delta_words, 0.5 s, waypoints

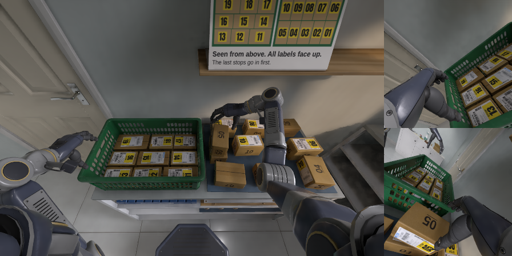R 151 523 461, -26 96 5, -95 -26 16, 95, tips 15 -8 124, 21 102 125, 4 102 126, -13 103 122, -28 99 105. L -385 470 275, 0 97 25, 1 25 -97, 92, tips 15 6 124, 21 -100 125, 4 -100 125, -12 -101 121, -28 -99 105. Base. Head 0 50. Camera 749, 0 77 64, 100 0 0

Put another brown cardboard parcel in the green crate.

R down 60 near 1 tipaway 0 close 1t500500500i500500500m500500500r500500500l499502499 L right 0 close 1t500500500i500501500m500500500r500499500l500499500 B500500500
